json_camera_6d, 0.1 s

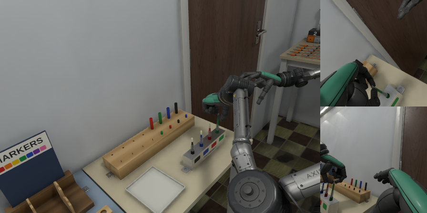R 371 -62 958, -73 69 1, -69 -73 -2, 96, tips 15 -12 123, 21 106 124, 4 106 125, -13 107 122, -28 104 102. L 211 42 859, 6 81 58, 39 52 -76, 0, tips 17 -35 106, 19 -54 108, 7 -44 71, -10 -40 64, -21 -39 58. Base. Camera 610, -10 -86 -51
{"right": {"position": [0.371, -0.062, 0.958], "rotation": [0.002, 0.023, -1.000, -0.688, -0.725, -0.018], "gripper": 0.096, "thumb": [0.015, -0.012, 0.123], "index": [0.021, 0.106, 0.124], "middle": [0.004, 0.106, 0.125], "ring": [-0.013, 0.107, 0.122], "little": [-0.028, 0.104, 0.102]}, "left": {"position": [0.211, 0.042, 0.859], "rotation": [0.919, -0.269, 0.288, 0.390, 0.517, -0.762], "gripper": 0.000, "thumb": [0.017, -0.035, 0.106], "index": [0.019, -0.054, 0.108], "middle": [0.007, -0.044, 0.071], "ring": [-0.010, -0.040, 0.064], "little": [-0.021, -0.039, 0.058]}, "base": [0.000, 0.000, 0.000]}

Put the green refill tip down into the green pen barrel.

{"right": {"position": [0.371, -0.062, 0.958], "rotation": [0.002, 0.023, -1.000, -0.688, -0.725, -0.018], "gripper": 0.096, "thumb": [0.015, -0.012, 0.123], "index": [0.021, 0.106, 0.124], "middle": [0.004, 0.106, 0.125], "ring": [-0.013, 0.107, 0.122], "little": [-0.028, 0.104, 0.102]}, "left": {"position": [0.211, 0.052, 0.865], "rotation": [0.919, -0.269, 0.289, 0.391, 0.517, -0.761], "gripper": 0.000, "thumb": [0.017, -0.037, 0.106], "index": [0.019, -0.052, 0.108], "middle": [0.007, -0.044, 0.072], "ring": [-0.010, -0.040, 0.064], "little": [-0.021, -0.040, 0.058]}, "base": [0.000, 0.000, 0.000]}
